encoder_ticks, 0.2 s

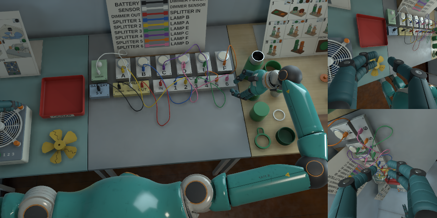R joints 115 115 -92 95 -44 69 8, 477 -439 205, 30 50 -82, -95 25 -19, 21, tips 0 -20 146, 12 19 147, -12 19 146. L joints 144 121 -100 112 -54 76 -73, 435 361 278, 32 -47 -82, -16 -88 44, 21, tips 0 20 146, 12 -18 147, -12 -19 147. Torso joints 392. Base. Camera -19 -120 1270, 37 -3 -93, -8 -100 0
3360,3361,998,3131,1547,2829,2144,21,0,-20,146,12,19,147,-12,19,146,3684,3422,915,3328,1432,2909,1218,21,0,20,146,12,-18,147,-12,-19,147,392,0,0,2048

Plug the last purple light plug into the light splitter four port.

3360,3377,1006,3137,1550,2846,2143,21,0,-20,146,12,19,147,-12,19,146,3684,3422,915,3328,1431,2910,1219,21,0,21,145,12,-18,147,-12,-19,146,392,0,0,2048
